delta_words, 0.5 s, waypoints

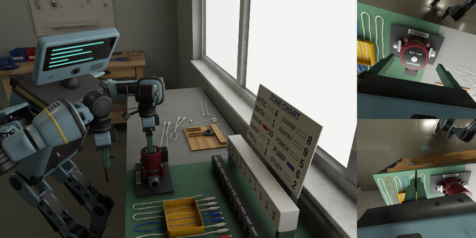R -259 513 833, -1 100 0, -26 0 96, 4. L -139 562 1058, 0 100 -1, -15 0 99, 110. Base. Camera 737, -1 40 92, 100 4 0

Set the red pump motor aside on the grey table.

R right 1 tipaway 0 close 4 L right 5 down 65 near 5 tipaway 0 B500500500
